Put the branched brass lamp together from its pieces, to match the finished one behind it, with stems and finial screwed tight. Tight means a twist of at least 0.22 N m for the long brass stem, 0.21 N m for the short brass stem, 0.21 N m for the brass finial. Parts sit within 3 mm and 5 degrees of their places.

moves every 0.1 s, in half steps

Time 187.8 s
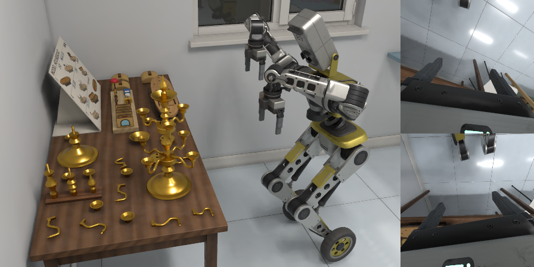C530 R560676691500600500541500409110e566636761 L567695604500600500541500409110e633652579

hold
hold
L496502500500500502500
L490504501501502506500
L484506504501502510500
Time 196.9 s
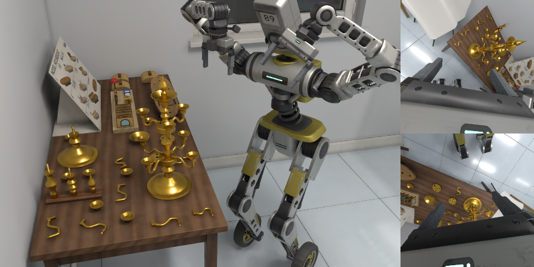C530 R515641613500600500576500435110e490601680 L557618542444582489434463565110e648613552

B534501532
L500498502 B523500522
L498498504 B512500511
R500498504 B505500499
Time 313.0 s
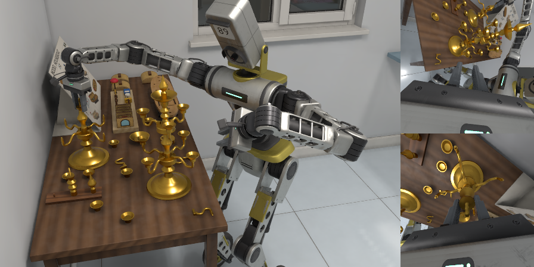C530 R381682617500600500424500565033e430640667 L514653510449561561515436575024e604651498

R498500496500608500500
R498500498500608500500
R498500498500608502500e502496502
R498500498500608502500
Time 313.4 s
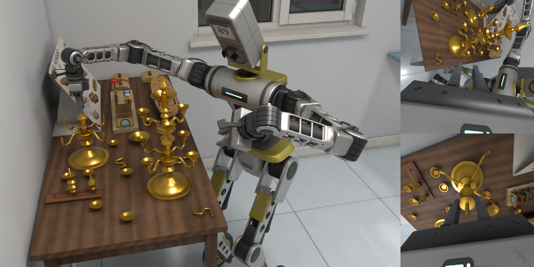C530 R381682616500600500493500600033e430640667 L514653510449561561515436575024e604651498

R496500498500608502500
R496500498500608500500
R498500498500608500500e502490498
R498500500500608500500
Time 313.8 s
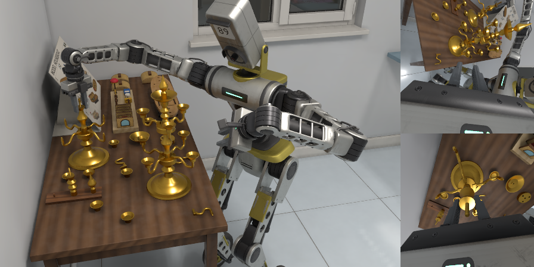C530 R381682616500600500567500574033e430639667 L514653510449561561515436575024e604651498

R498500500500608500500
R498500500500608500500
R498500500500608500500
R498500500500608500500
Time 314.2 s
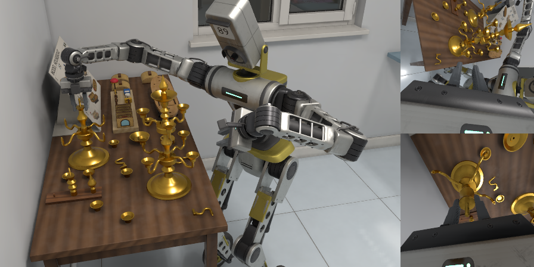C530 R380682616500600500599500514033e430639667 L514653510449561561515436575024e604651498

R498500500500602500500e502494500
R500500500500564500500
R500500500500524500500
hold
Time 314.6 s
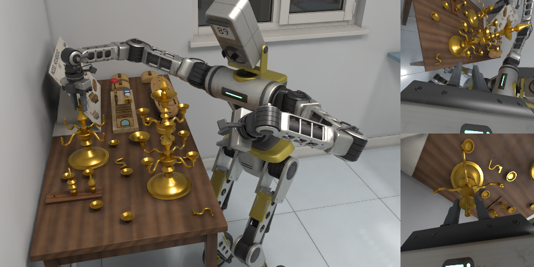C530 R380682616500600500590500457033e431638667 L514653510449561561515436575024e604651498

hold
R500500500500456500510
R500500500500412500500
R500500500500394500500
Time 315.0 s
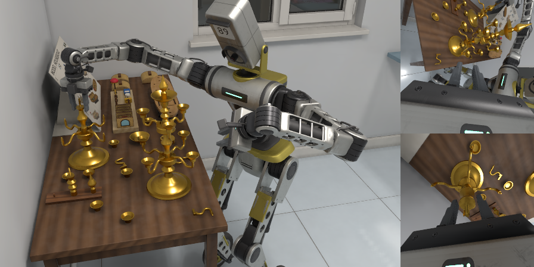C530 R380682616500600500599500487043e430638667 L514653510449561561515436575024e604651498

R500500500500392500500
R500500502500392502500e500498502
R500500500500394502500
R500500500500394500500
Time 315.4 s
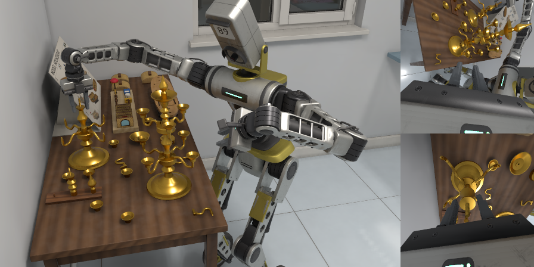C530 R380682616500600500579501561043e431639667 L514653510449561561515436575024e604651498

R500502500502392500500
R500500500500392500500
R500500500500394500500
R500500500500394500500e500494498
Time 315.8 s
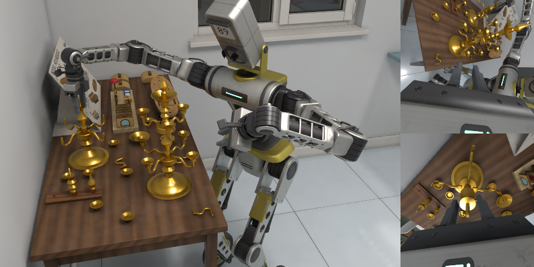C530 R380682616500600500512500599043e430640667 L514653510449561561515436575024e604651498

R500500500500392500500
R500498500500392500500
R500500502500394500500
R500500500500394500500
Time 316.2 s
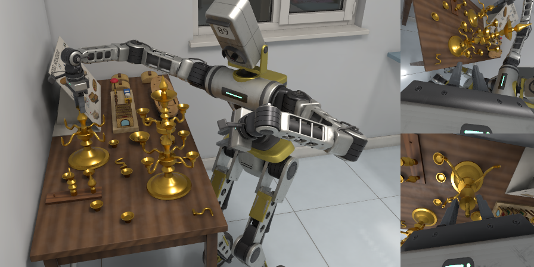C530 R380682616500600500437500578043e430640667 L514653510449561561515436575024e604651498

R500500500500392500500
R500500500500392500500
R500502500500394500500e500498500
R500500500500394500500
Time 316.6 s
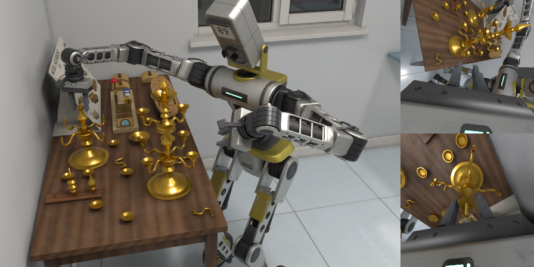C530 R380682616500600500402500519043e430640667 L514653510449561561515436575024e604651498

R500498498500392500500
R500500500500392500500
R500500500500394500500
R500500500500394500500e500498500
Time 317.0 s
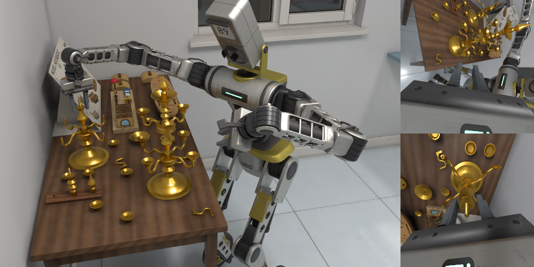C530 R380682616500600500423500436043e430641667 L514653510449561561515436575024e604651498

R500500500500394500500
R500500500500392500500
R500502500502392500500
R500500500500394500500
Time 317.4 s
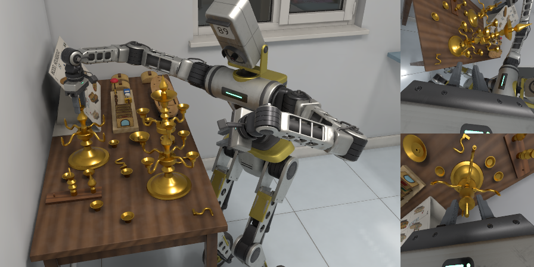C530 R380682616500600500492500400043e430641667 L514653510449561561515436575024e604651498

R500500500500400500500e502498502
R500500500500436500500
hold
hold
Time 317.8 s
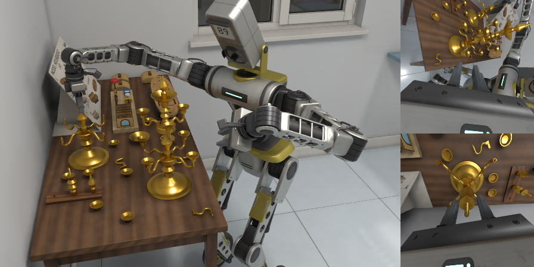C530 R380682616500600500539500408043e430641667 L514653510449561561515436575024e604651498

hold
R500500500500544500486
R500500500500588500500
R500500500500606500500
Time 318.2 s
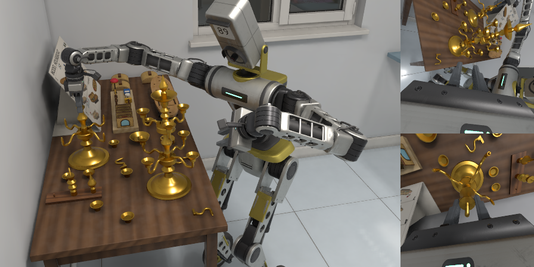C530 R380682616500600500509500400033e430641667 L514653510449561561515436575024e604651498

R500500500500608500500
R500500498500608500500e502494500
R500500498500608500494
R500500498500608500500
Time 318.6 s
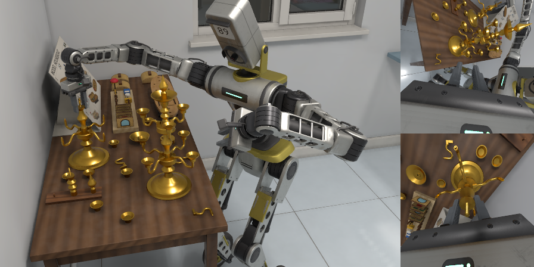C530 R380682617500600500435500424033e430641667 L514653510449561561515436575024e604651498

R500500498500608500500
R500500498500608500500
R500500498500608500500e502492500
R500500498500608500500
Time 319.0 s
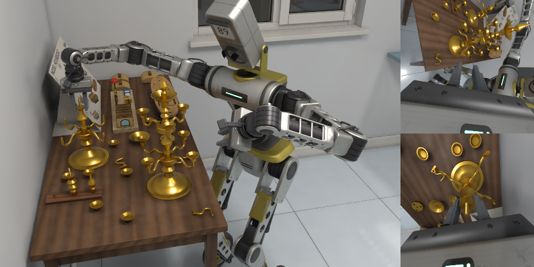C530 R380682617500600500401500484033e430640667 L514653510449561561515436575024e604651498

R500500498500608500500
R498500498500608500500
R498500498500608500500
R498500498500608502500
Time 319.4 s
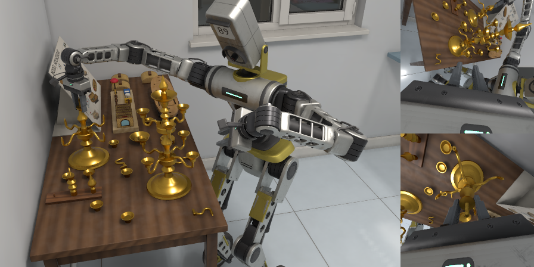C530 R381682617500600500426500568033e430640667 L514653510449561561515436575024e604651498

R498500498500608502500e502492500
R498500498500608502500
R498500498500608502500
R498500498500608502500
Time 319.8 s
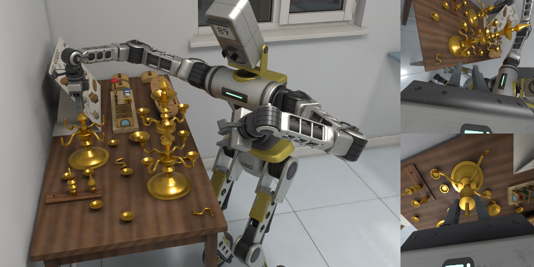C530 R381682616500600500497500600033e430640667 L514653510449561561515436575024e604651498

R498500498500608500500
R498500498500608500500e502494500
R498500498500608500500
R498500500500608500500
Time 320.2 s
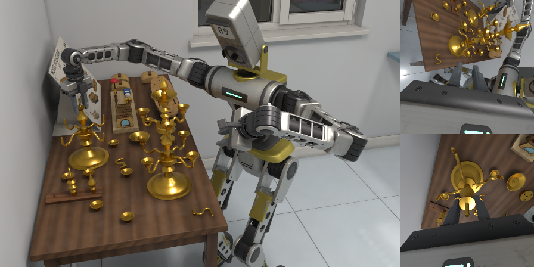C530 R381682616500600500570500572033e430639667 L514653510449561561515436575024e604651498

R498500500500604500500
R498500500500590500500
R498500500500576500500
R498500500500568500500e502492500
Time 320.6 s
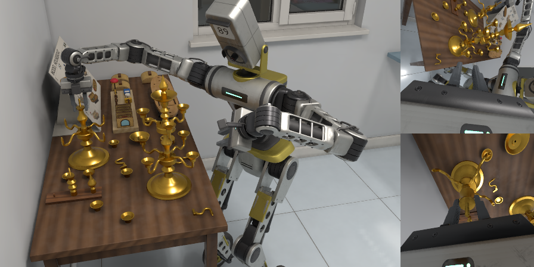C530 R380682616500600500599500513033e430639667 L514653510449561561515436575024e604651498

R498500500500568500500
R498500500500570500500
R498500500500566502500
R498500500500542502500
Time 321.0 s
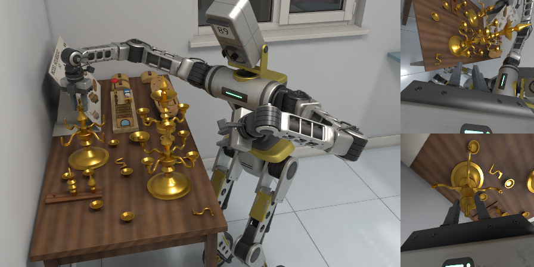C530 R380682616500600500594500467033e431638667 L514653510449561561515436575024e604651498

R500500500
hold
hold
R500500500500502500535
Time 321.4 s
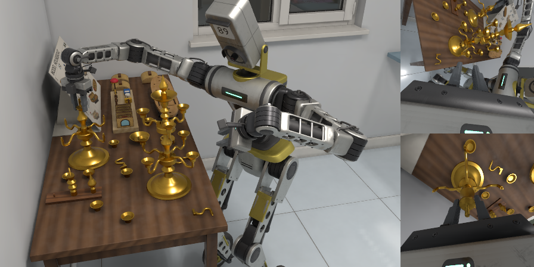C530 R380682616500600500592500461033e431638667 L514653510449561561515436575024e604651498

hold
hold
hold
R500486500
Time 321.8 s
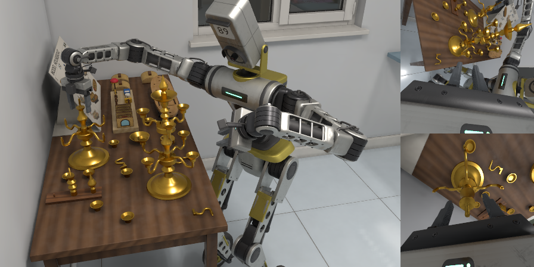C530 R380682616500600500592500460068e431638667 L514653510449561561515436575024e604651498

R500456500
R499442492500494500500
R497448476500482502500
R493478453501466506500
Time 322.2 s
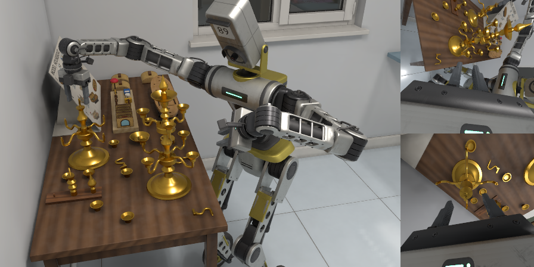C530 R380671613498600500595501468068e430634663 L514653510449561561515436575024e604651498

R490514425501446510500
R486544413501432512500e488498445
R485556415503426512500e492502449
R484562425506426513500
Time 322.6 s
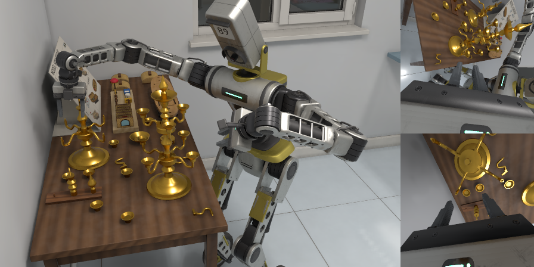C530 R377679597492600499599508511068e428633652 L514653510449561561515436575024e604651498

R485568433507426513500
R486574441509424513500
R486578449511424511500
R487584459513426511500
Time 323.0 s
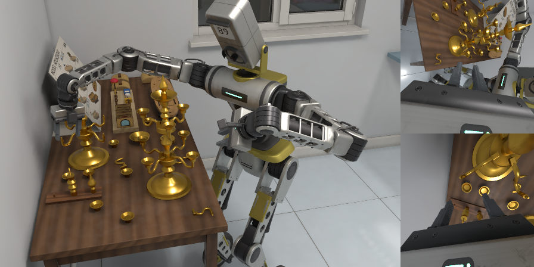C530 R374697583483598500572513568068e426638643 L514653510449561561515436575024e604651498

R491592469517426510500
R494594479517430508500
R494594485517434506500
R495584492515446506500
